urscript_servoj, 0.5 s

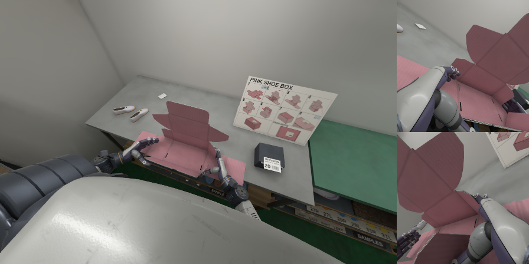R joints -11 13 -37 93 122 -15 -39, 371 92 892, 3 99 -17, 100 -2 5, 96, tips 15 -36 106, 21 130 107, 4 130 109, -13 131 105, -30 126 83. L joints -42 33 20 95 137 -51 -32, 313 341 922, 24 -93 -26, -97 -25 0, 96, tips 15 22 117, 21 -115 119, 4 -116 120, -12 -117 116, -28 -114 95. Torso joints 831. Base. Head 21 56. Camera 111 23 1531, 53 20 -82, 35 -94 0
servoj([-0.1886, 0.2184, -0.6509, 1.6147, 2.1359, -0.2564, -0.6847]) # right
rq_move(0) # right
set_thumb([0.015, -0.036, 0.106]) # right
set_index([0.021, 0.130, 0.107]) # right
set_middle([0.004, 0.130, 0.109]) # right
set_ring([-0.013, 0.131, 0.105]) # right
set_little([-0.030, 0.126, 0.083]) # right
servoj([-0.7268, 0.5757, 0.3439, 1.6598, 2.3956, -0.8909, -0.5598]) # left
rq_move(0) # left
set_thumb([0.015, 0.022, 0.117]) # left
set_index([0.021, -0.115, 0.119]) # left
set_middle([0.004, -0.116, 0.120]) # left
set_ring([-0.012, -0.117, 0.116]) # left
set_little([-0.028, -0.114, 0.095]) # left
set_torso([0.831])
set_base([0.000, 0.000, 0.0000])
set_head([0.3590, 0.9710])

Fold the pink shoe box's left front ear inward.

servoj([-0.1937, 0.1673, -0.5983, 1.5307, 2.1837, -0.3524, -0.7008]) # right
set_thumb([0.015, -0.035, 0.107]) # right
set_index([0.022, 0.130, 0.107]) # right
set_little([-0.035, 0.127, 0.080]) # right
servoj([-0.6567, 0.5689, 0.2880, 1.7144, 2.3674, -0.7598, -0.4776]) # left
set_thumb([0.015, 0.022, 0.118]) # left
set_ring([-0.012, -0.116, 0.116]) # left
set_little([-0.028, -0.113, 0.096]) # left
set_torso([0.830])
